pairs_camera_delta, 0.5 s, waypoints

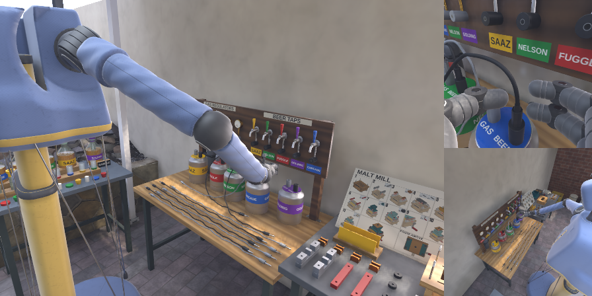R 228 103 1530, 15 -8 99, 99 10 -14, 22, tips 0 -23 159, 15 22 160, -15 22 160. Base. Camera 845, 2 -95 -31

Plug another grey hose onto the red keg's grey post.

position x=+0 y=+32 z=-174 rotation rx=-26.7 ry=-15.7 rz=-5.2 grip=-1 thumb thumb_x=+0 thumb_y=+0 thumb_z=+0 index index_x=+0 index_y=+0 index_z=+0 middle middle_x=+0 middle_y=+0 middle_z=+0 | base forward=+0 left=+0 turn_left=+0.1
